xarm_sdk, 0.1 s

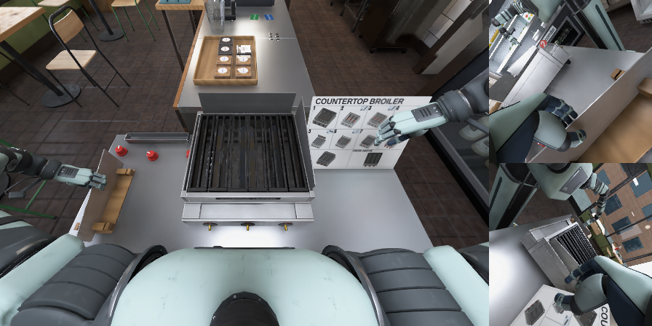R 382 -373 1038, 10 0 -100, -1 100 0, 13, tips 13 22 104, 13 57 106, 5 37 63, -8 34 55. L 337 541 826, 1 -1 -100, -1 100 -1, 22, tips 13 -22 104, 18 -57 105, 3 -56 105, -10 -57 102. Base. Head 0 60. Camera 119 1 1388, 49 0 -87, 0 -100 0
right.set_servo_cartesian([382.5, -373.0, 1037.7, -179.9, 5.6, -179.4])
right.set_gripper_position(132)
right.move_thumb(12.9, 21.7, 103.9)
right.move_index(13.1, 56.7, 105.7)
right.move_middle(4.9, 36.9, 62.8)
right.move_ring(-8.0, 33.7, 55.4)
left.set_servo_cartesian([336.9, 540.8, 826.5, -179.6, 0.6, -179.4])
left.set_gripper_position(228)
left.move_thumb(12.8, -22.4, 103.9)
left.move_index(17.9, -56.9, 105.1)
left.move_middle(2.8, -56.4, 104.7)
left.move_ring(-10.4, -56.6, 101.8)
base.move(0.0, 0.0, 0.0)
head.move(0.1, 60.2)

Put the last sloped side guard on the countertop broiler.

right.set_servo_cartesian([382.6, -373.0, 1037.6, -179.9, 5.6, -179.4])
right.set_gripper_position(133)
right.move_thumb(12.9, 21.8, 103.9)
right.move_index(13.0, 56.9, 105.7)
right.move_middle(4.8, 36.8, 62.6)
right.move_ring(-8.0, 33.7, 55.5)
left.set_servo_cartesian([337.0, 540.5, 815.6, -179.6, 0.6, -179.4])
left.set_gripper_position(230)
left.move_thumb(12.9, -22.3, 103.8)
